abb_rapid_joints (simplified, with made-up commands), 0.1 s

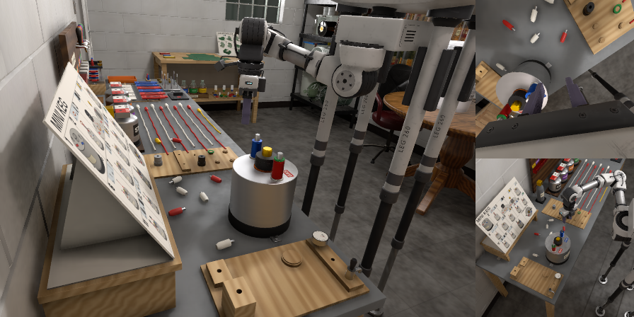R joints 85 99 -74 131 108 -96 88, 569 -105 250, 1 1 -100, -64 -77 -1, 43. Torso joints 657. Base. Camera 1104 533 518, -57 -70 -43, -80 60 7
MoveAbsJ [85.1,99.3,-73.6,130.8,107.8,-95.6,87.9], v10, fine, tool0;
g_MoveTo 42.5;
Set_torso [656.5];
Set_base [0.0,0.0,0.0];

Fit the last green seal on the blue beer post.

MoveAbsJ [92.3,96.5,-75.8,130.4,104.2,-96.3,79.6], v300, fine, tool0;
Set_base [-0.1,0.1,0.0];
